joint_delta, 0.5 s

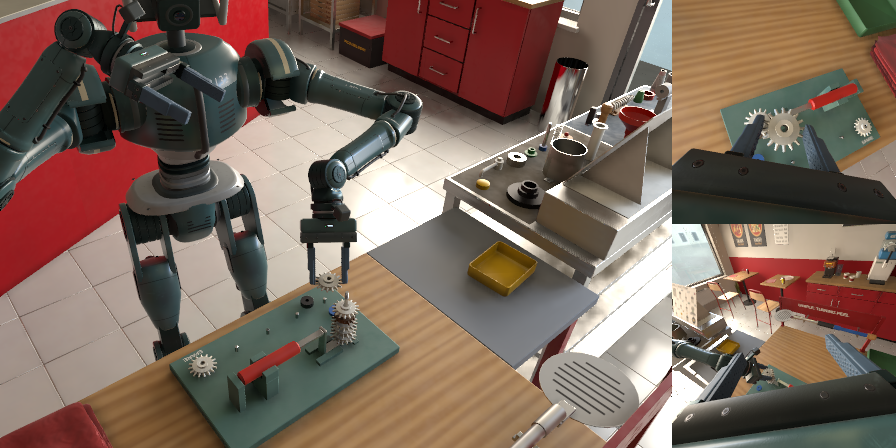R joints 90 40 -35 120 -104 82 26, 438 -87 587, 70 62 -37, 70 -70 14, 110. L joints 80 47 -91 115 -127 61 52, 511 119 196, 53 -25 -81, -41 -91 1, 54. Torso joints 452. Base. Camera 1228 -327 977, -67 43 -61, 50 86 5

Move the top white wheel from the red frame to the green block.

R502499500499500501500500 L406338449439333518647493 B500500500
